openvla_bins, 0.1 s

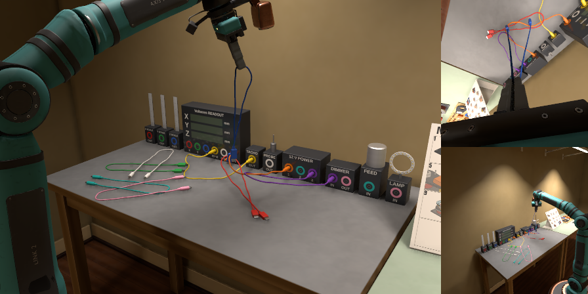R 52 -218 1078, 36 85 39, -23 -32 92, 3. Camera 561, -3 -94 -34

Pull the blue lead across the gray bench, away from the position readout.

128 128 128 128 128 128 1
